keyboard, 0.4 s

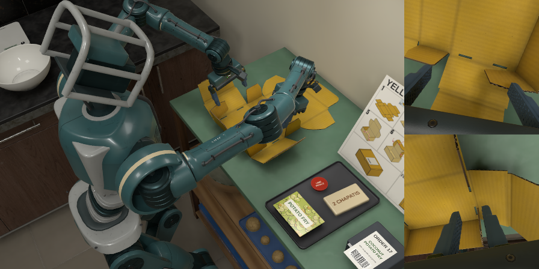R 147 1139 1056, -29 95 -12, 54 6 -84, 30. L -10 1143 1212, 15 98 9, -82 18 -55, 110. Base. Camera 1243, -7 74 66, 100 10 0

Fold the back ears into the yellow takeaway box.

R> d36 f32 w25 i6 q1 l6
